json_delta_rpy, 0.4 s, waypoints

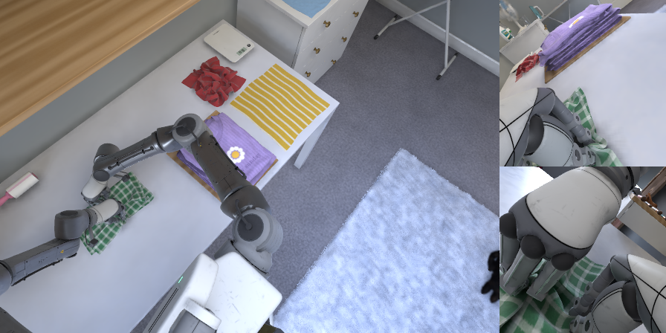R 652 -27 20, 0 3 -100, -1 100 3, 0, tips 17 38 135, 25 52 135, 9 54 135, -11 51 132. L 555 -25 20, 0 -3 -100, -1 100 -3, 0, tips 17 -41 135, 25 -55 136, 8 -56 137, -12 -52 132. Base. Camera 51 -51 1250, 21 -36 -91, -75 -66 9

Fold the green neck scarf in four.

{"right": {"position": {"x": -0.2, "y": -0.7, "z": 19.6}, "rotation": {"roll": 0.0, "pitch": -0.1, "yaw": 0.0}, "thumb": {"thumb_x": 5.7, "thumb_y": 42.2, "thumb_z": -22.4}, "index": {"index_x": -7.0, "index_y": -23.5, "index_z": -12.8}, "middle": {"middle_x": -3.4, "middle_y": -11.2, "middle_z": -6.8}, "ring": {"ring_x": 0.0, "ring_y": 1.0, "ring_z": 0.0}}, "left": {"position": {"x": -1.0, "y": 0.5, "z": 19.6}, "rotation": {"roll": 0.1, "pitch": 0.2, "yaw": 0.1}, "thumb": {"thumb_x": 6.3, "thumb_y": -44.1, "thumb_z": -24.2}, "index": {"index_x": -5.3, "index_y": 24.6, "index_z": -12.6}, "middle": {"middle_x": -2.3, "middle_y": 16.6, "middle_z": -8.9}, "ring": {"ring_x": 0.1, "ring_y": 1.2, "ring_z": -0.5}}, "base": {"forward": 0.2, "left": 0.0, "turn_left": 0.0}}
